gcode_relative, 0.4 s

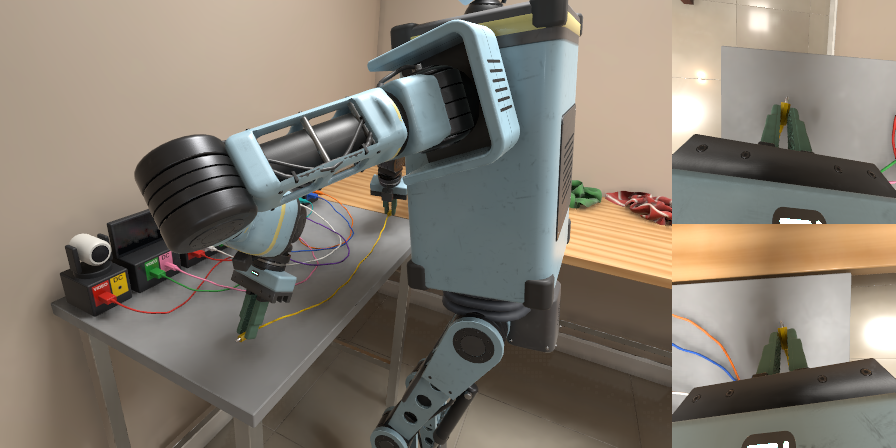R 305 -304 860, 9 -40 -91, -97 -23 0, 11. L 256 385 852, 5 42 -91, 99 -11 0, 11. Base. Camera -187 811 1320, 49 -78 -39, -84 -54 4

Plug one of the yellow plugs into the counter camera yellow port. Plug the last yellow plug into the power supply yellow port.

T1 G91 G1 X63.0 Y61.4 Z19.7 A0.1 B-0.3 C16.8 S0.4
T2 G91 G1 X56.9 Y6.0 Z23.6 A-0.1 B0.2 C-16.7 S0.0
